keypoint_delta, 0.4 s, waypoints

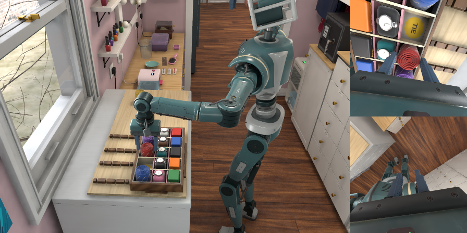R 313 418 1686, -1 100 0, 47 0 88, 30. L -113 767 910, 0 100 0, -100 0 5, 59. Base. Camera 843, 0 56 83, 100 0 0

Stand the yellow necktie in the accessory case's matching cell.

R500500500 L501496500489498502507500502 B500500500
